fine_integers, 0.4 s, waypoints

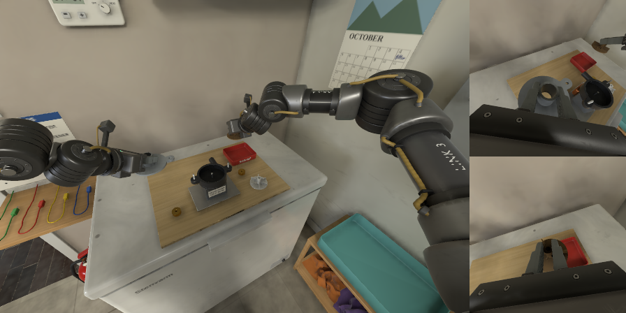R 756 -137 188, 80 15 -58, 18 -98 -1, 17. L 613 171 195, 72 -39 -57, -47 -88 0, 32. Base. Camera 135 -16 548, 77 -15 -62, -19 -98 0
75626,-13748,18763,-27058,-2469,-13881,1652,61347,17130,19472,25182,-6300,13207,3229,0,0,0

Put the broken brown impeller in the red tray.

79206,-16258,11949,-27255,-1879,-14176,0,61355,17096,19501,25180,-6302,13208,0,1,0,-1
